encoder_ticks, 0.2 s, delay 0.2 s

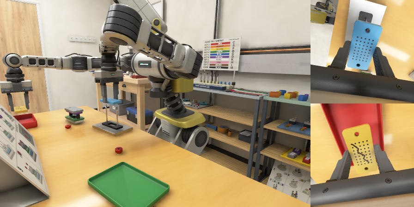R joints 89 26 -84 42 86 -93 -82, 609 -272 87, 0 1 -100, -99 -14 0, 45. L joints 110 13 -94 120 -72 81 31, 274 -10 136, 0 0 -100, 96 29 0, 45. Torso joints 308. Base. Camera 530 752 290, -52 -82 -22, -84 54 0
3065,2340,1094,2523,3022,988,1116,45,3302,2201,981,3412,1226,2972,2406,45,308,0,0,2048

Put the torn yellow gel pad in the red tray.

3056,2341,1095,2526,3020,995,1117,35,3297,2199,974,3414,1217,2966,2408,35,308,0,0,2048
